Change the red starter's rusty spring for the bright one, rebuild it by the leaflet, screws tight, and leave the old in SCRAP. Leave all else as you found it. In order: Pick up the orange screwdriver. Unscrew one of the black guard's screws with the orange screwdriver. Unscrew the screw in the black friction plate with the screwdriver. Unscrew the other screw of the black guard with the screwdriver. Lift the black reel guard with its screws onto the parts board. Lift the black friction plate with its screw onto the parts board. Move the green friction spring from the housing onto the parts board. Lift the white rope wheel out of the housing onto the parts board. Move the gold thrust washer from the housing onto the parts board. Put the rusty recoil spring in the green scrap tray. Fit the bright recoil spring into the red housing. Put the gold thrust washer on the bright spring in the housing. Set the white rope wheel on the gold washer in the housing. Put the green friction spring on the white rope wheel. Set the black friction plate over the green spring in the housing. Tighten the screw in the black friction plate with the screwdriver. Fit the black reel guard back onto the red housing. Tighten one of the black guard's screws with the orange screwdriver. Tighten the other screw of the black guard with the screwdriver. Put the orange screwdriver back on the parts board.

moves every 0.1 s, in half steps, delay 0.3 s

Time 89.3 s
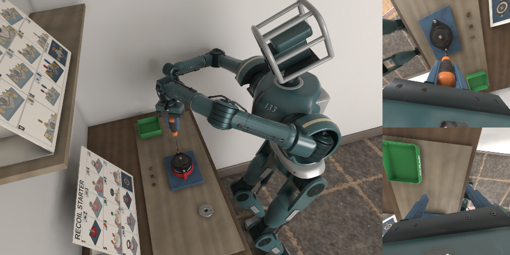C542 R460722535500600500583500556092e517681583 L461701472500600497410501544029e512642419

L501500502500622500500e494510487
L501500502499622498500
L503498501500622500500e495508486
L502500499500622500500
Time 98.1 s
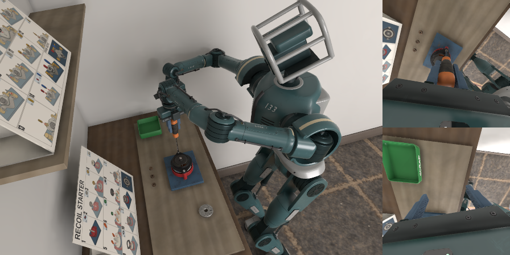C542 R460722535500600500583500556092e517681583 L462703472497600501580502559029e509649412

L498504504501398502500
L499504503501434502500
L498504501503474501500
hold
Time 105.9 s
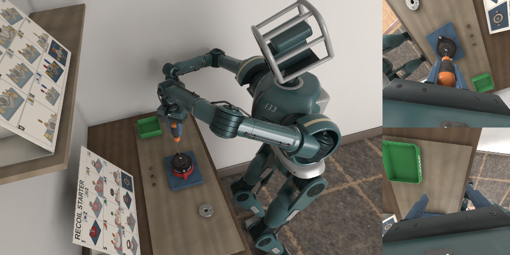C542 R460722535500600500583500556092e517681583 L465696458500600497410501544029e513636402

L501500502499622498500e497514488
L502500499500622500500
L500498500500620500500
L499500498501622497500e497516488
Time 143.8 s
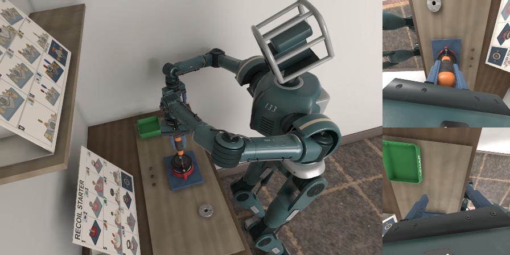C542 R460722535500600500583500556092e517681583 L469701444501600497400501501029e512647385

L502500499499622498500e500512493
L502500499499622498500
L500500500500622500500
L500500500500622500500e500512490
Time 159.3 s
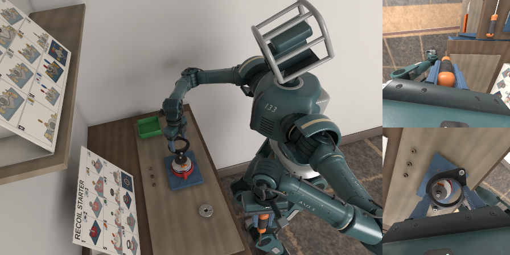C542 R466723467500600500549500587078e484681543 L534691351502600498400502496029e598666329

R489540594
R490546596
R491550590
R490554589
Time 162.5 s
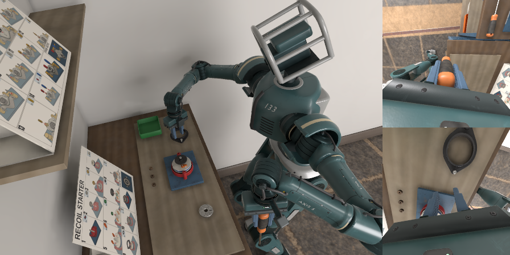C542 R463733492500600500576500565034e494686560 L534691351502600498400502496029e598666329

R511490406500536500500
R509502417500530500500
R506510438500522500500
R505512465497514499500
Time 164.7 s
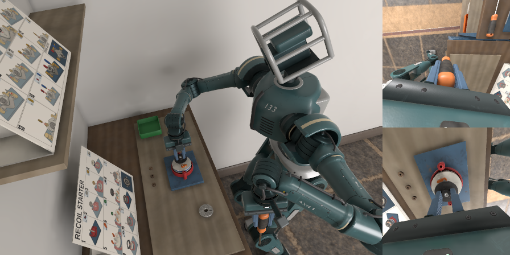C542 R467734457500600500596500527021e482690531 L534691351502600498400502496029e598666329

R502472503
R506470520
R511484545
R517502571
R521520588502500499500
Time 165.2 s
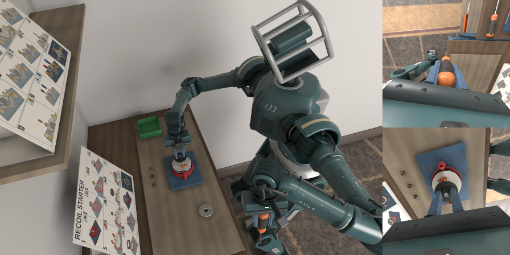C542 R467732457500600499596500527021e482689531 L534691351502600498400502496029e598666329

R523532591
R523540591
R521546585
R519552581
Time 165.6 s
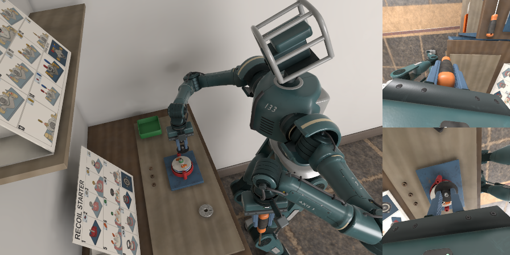C542 R470731471500600499596500526021e486689544 L534691351502600498400502496029e598666329

R517556568
R513562551501500502500
R506564527
R501558509
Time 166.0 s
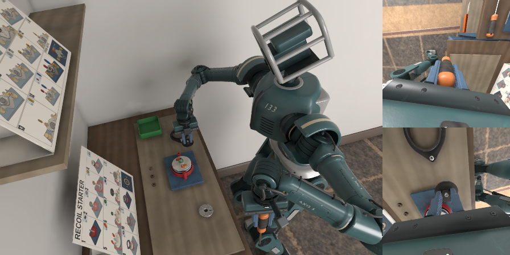C542 R475741489500600500596500527021e496690561 L534691351502600498400502496029e598666329

R498536501
hold
R500500500500500500500
hold
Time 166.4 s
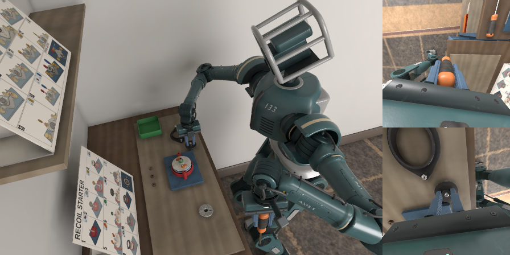C542 R476753496500600500596500527021e502693567 L534691351502600498400502496029e598666329

R500502500500500500513
hold
hold
hold
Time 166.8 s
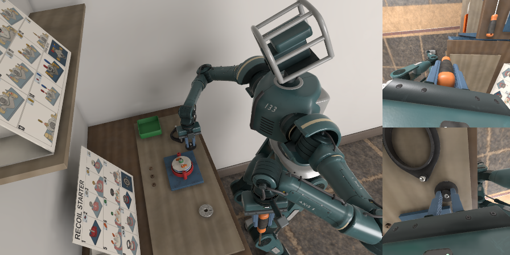C542 R476755496500600500596500527021e502693567 L534691351502600498400502496029e598666329

R500494500
R500476500
R499458496
R497448481
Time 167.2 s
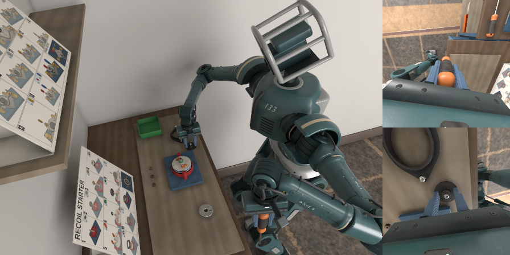C542 R476755496500600500596500527034e502694567 L534691351502600498400502496029e598666329

R490448461500500500497
R486452440
R482454423
R479458415
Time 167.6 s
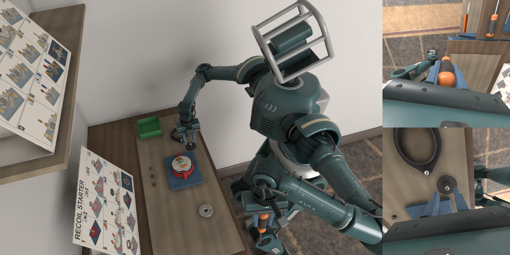C542 R476746493500600500596500527034e500692566 L534691351502600498400502496029e598666329

R479464412
R478468411
R478474411
R482484423
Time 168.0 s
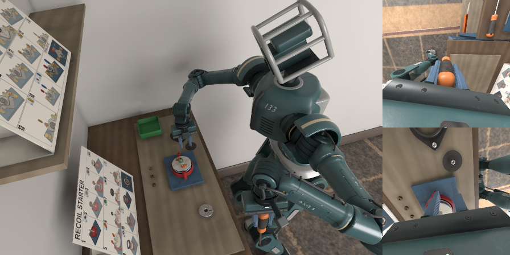C542 R472737477500600500596500527031e490691552 L534691351502600498400502496029e598666329

R486494440
R492500467
R497502488497500499500
hold
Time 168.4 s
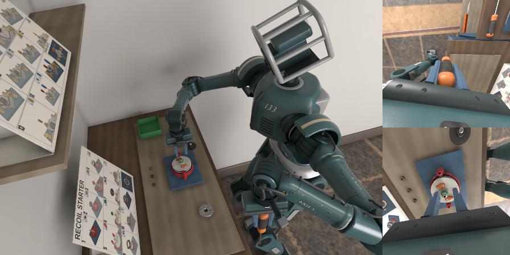C542 R468732460500600501596500527031e483690534 L534691351502600498400502496029e598666329

hold
R499524503
R499546503500500500483
R499538503
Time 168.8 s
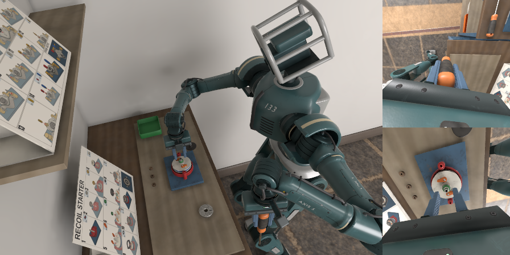C542 R467733457500600500596500526031e482690530 L534691351502600498400502496029e598666329

R500514500
hold
hold
hold
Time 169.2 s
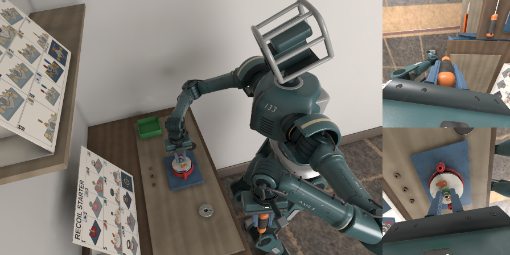C542 R467739457500600500596500527021e483693531 L534691351502600498400502496029e598666329

R500476500
R504452499
R521454505
R542478512
R562508521
R576530523
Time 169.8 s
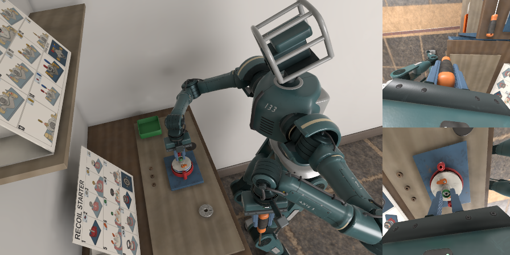C542 R467734457500600500596500527020e482691531 L534691351502600498400502496029e598666329

R580548526
R575558522
R564570520
R549576515
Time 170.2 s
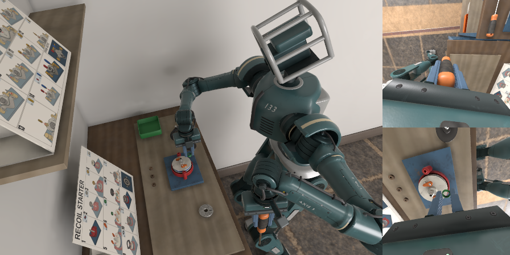C542 R479734461500600500596500527020e484693536 L534691351502600498400502496029e598666329

R528568510
R512554504501498502500
R503532501
R500512500500500500500
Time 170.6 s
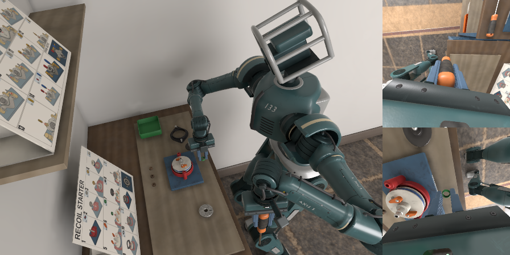C542 R493748465500600499596500526020e489700541 L534691351502600498400502496029e598666329

hold
hold
R497502499500500500512
hold
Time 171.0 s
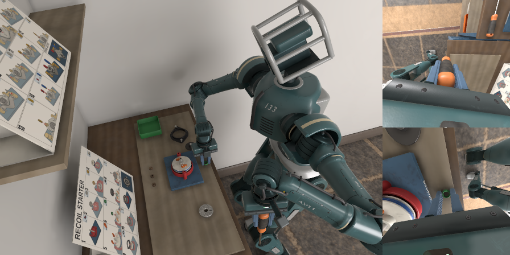C542 R495755466500600500596500527020e491703541 L534691351502600498400502496029e598666329

hold
hold
R502482499500500500540
R502452499500500500540
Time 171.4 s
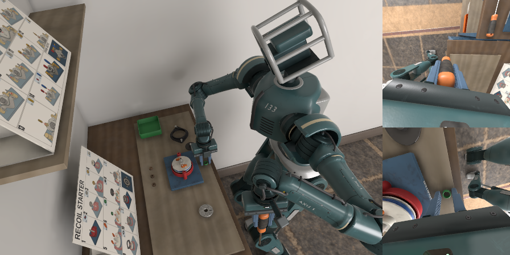C542 R494756466500600500596500527031e491703541 L534691351502600498400502496029e598666329

R500426500500500500540
R500416500500500500540
R491422497500500500540e479456490
R476442492500500500534e477446491
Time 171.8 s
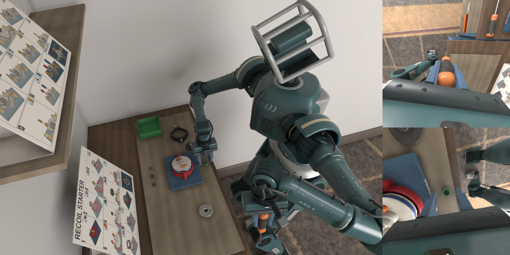C542 R495753466500600500596500527045e490702541 L534691351502600498400502496029e598666329

R454464485e481454489
R433476480
R420482474
R416490475
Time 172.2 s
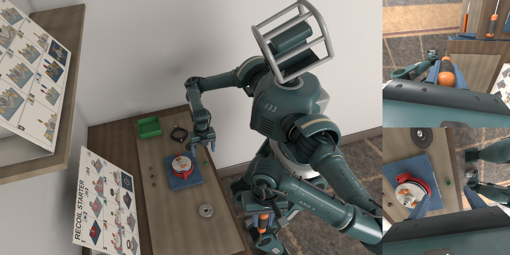C542 R493737465499600500596501527081e485693540 L534691351502600498400502496029e598666329

R422498478
R434504482500500500500
R458506488
R482504495
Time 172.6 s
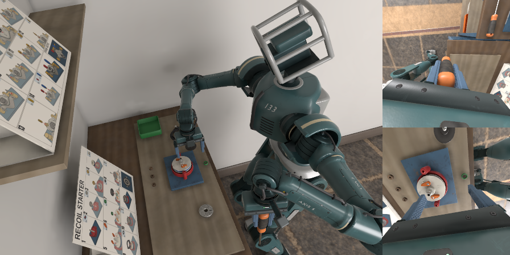C542 R476732460500600500596500527102e482688535 L534691351502600498400502496029e598667329

hold
hold
R500530500
R500558500
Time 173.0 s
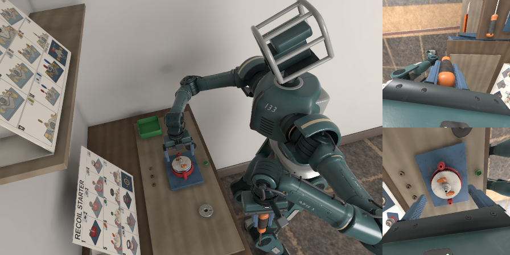C542 R467733457500600500596499527102e481687531 L534691351502600498400502496029e598667329

R500566500
R500554500
R500532500
hold
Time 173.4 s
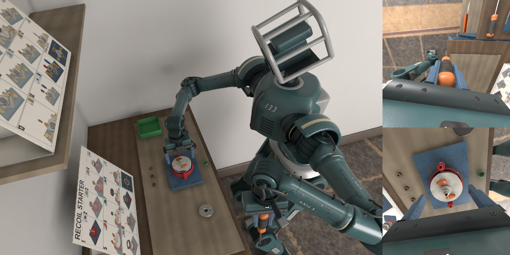C542 R467739457500600500596500527102e482689531 L534691351502600498400502496029e598667329

hold
R500500500500500500479
hold
hold
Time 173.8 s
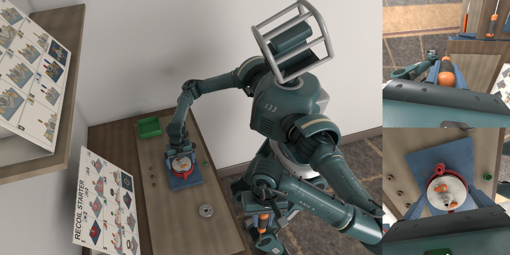C542 R467746457500600500596500527102e483693531 L534691351502600498400502496029e598667329

hold
hold
hold
R500500500500500500493
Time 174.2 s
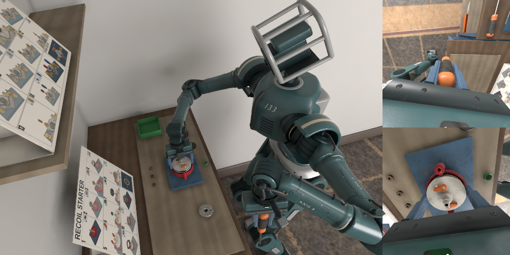C542 R467746457500600500596500527088e483693531 L534691351502600498400502496029e598667329

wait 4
R500476500
R500452500
R500434500
R497430502
R483446518
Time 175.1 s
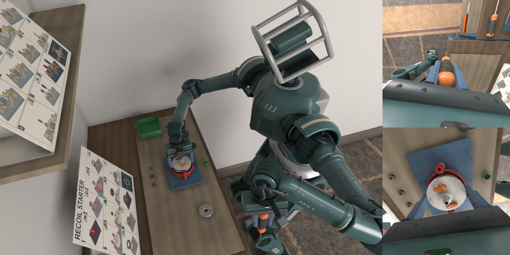C542 R467743457500600500596500527087e483692531 L534691351502600498400502496029e598667329

R464470536
R444494557
R432512570
R428524575
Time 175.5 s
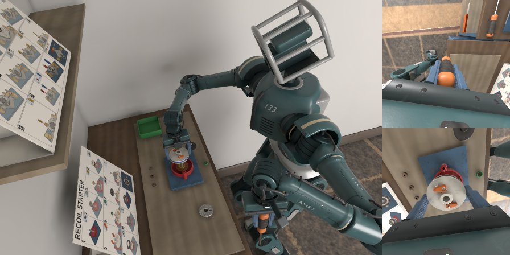C542 R465731460500600500596500527087e481686532 L534691351502600498400502496029e598667329

R428534575
R430542571
R434550566
R446562556
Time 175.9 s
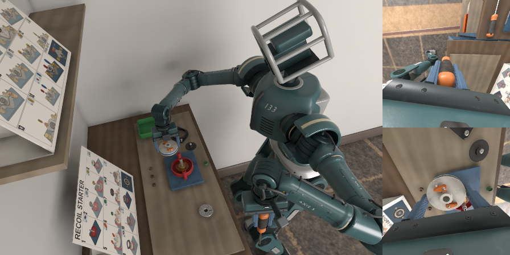C542 R450734474501600500596499527087e483685541 L534691351502600498400502496029e598667329

R458570545
R476568526
R491558508
R499532498
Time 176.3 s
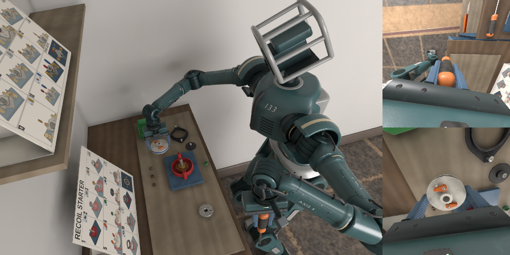C542 R438746487501600500596499527087e486687545 L534691351502600498400502496029e598667329

hold
R502500499
hold
hold
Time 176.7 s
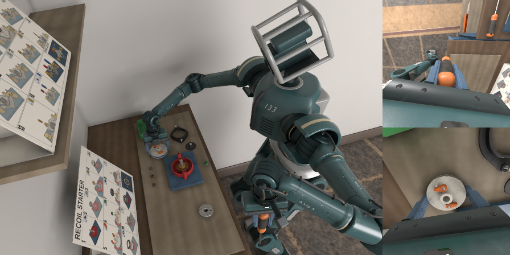C542 R435756489500600500596500527087e487692544 L534691351502600498400502496029e598667329

hold
R500500500500500500515
hold
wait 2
R500482500
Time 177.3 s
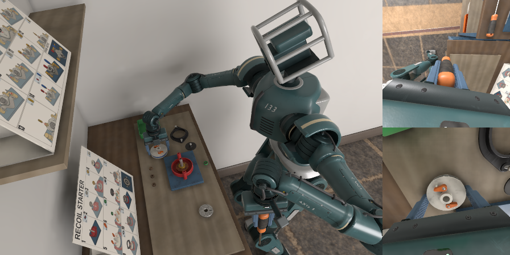C542 R435756489500600500596500527090e487692544 L534691351502600498400502496029e598667329

R500452500
R509436492500500500460
R523438477500500500460
R541450458500500500460
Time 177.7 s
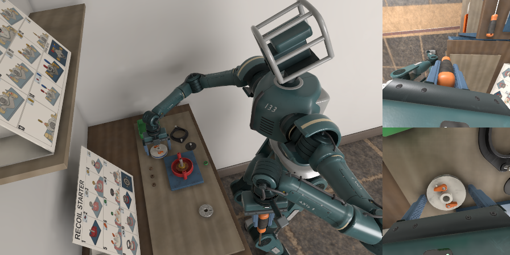C542 R436754489500600500596500527102e487691544 L534691351502600498400502496029e598667329

R556458440500500500460
R565466432500500500463
R570468429
R570472429
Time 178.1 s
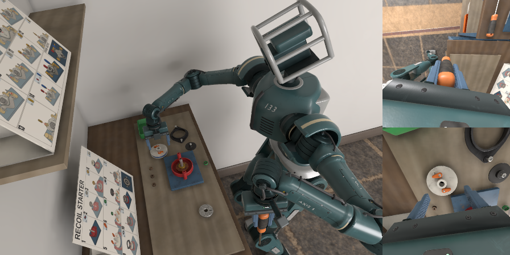C542 R439743486500600500596500527084e486687545 L534691351502600498400502496029e598667329

R572478427
R567484431
R559492441
R540496459
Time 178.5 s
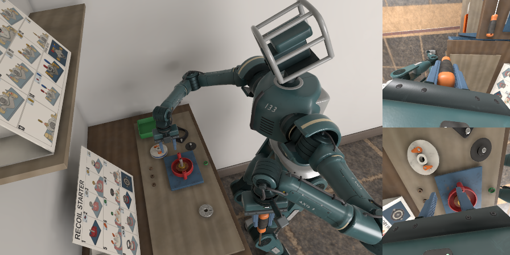C542 R454735470499600500596501527043e483686540 L534691351502600498400502496029e598667329

R518500480
hold
hold
R499534503
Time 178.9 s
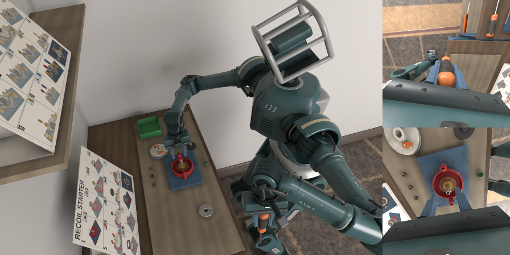C542 R466733458499600500596500527042e482687532 L534691351502600498400502496029e598667329

R498566501
R498578501
R500562500
R500536500
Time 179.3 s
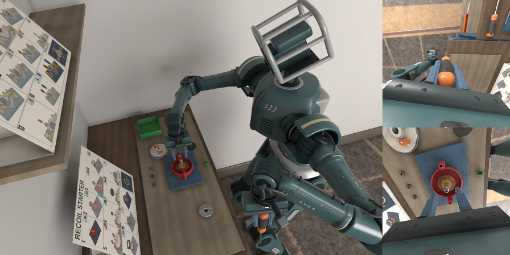C542 R467735457500600500596500527042e482688531 L534691351502600498400502496029e598666329

hold
hold
R500498500500500500484
hold
